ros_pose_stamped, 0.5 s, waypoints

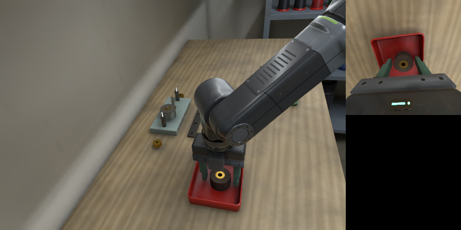R 552 250 27, 0 0 -100, -100 -4 0, 64. Base. Camera 461 625 526, 36 -71 -61, -93 -35 -14
pose: {position: {x: 0.5523, y: 0.2501, z: 0.0274}, orientation: {x: 0.722, y: -0.692, z: 0.000, w: 0.001}}
gripper: {position: 0.0642}
base: {forward: 0.0000, left: 0.0000, turn_left: 0.000}

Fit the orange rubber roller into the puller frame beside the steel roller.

pose: {position: {x: 0.5467, y: 0.2275, z: 0.0752}, orientation: {x: 0.722, y: -0.692, z: 0.000, w: -0.001}}
gripper: {position: 0.0690}
base: {forward: -0.0003, left: 0.0001, turn_left: 0.000}
